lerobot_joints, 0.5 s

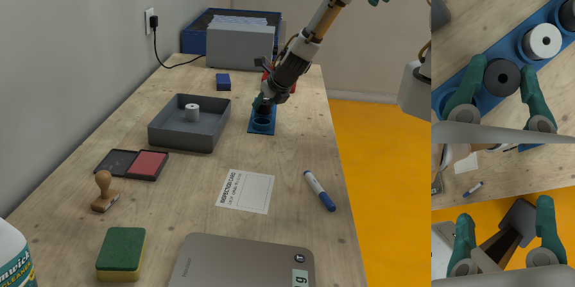R joints -4 -12 11 134 -134 -45 -59, 351 -3 364, 19 54 -82, 73 -63 -25, 72. L joints -23 64 -19 99 -30 -19 -135, 566 129 51, 58 -6 -81, -10 -99 0, 38. Torso joints 841. Camera -224 880 484, 71 -52 -47, -58 -82 4
{"right_j1.pos": -4.2, "right_j2.pos": -11.9, "right_j3.pos": 10.6, "right_j4.pos": 134.3, "right_j5.pos": -134.5, "right_j6.pos": -45.5, "right_j7.pos": -59.5, "right_grip.pos": 100, "left_j1.pos": -22.8, "left_j2.pos": 63.7, "left_j3.pos": -19.4, "left_j4.pos": 98.5, "left_j5.pos": -29.9, "left_j6.pos": -19.1, "left_j7.pos": -134.8, "left_grip.pos": 53, "t1.pos": 840.9}

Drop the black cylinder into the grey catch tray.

{"right_j1.pos": -4.2, "right_j2.pos": -11.9, "right_j3.pos": 10.6, "right_j4.pos": 134.3, "right_j5.pos": -134.5, "right_j6.pos": -45.5, "right_j7.pos": -59.5, "right_grip.pos": 100, "left_j1.pos": -20.8, "left_j2.pos": 53.6, "left_j3.pos": -17.3, "left_j4.pos": 103.7, "left_j5.pos": -36.0, "left_j6.pos": -14.7, "left_j7.pos": -133.1, "left_grip.pos": 41, "t1.pos": 840.9}
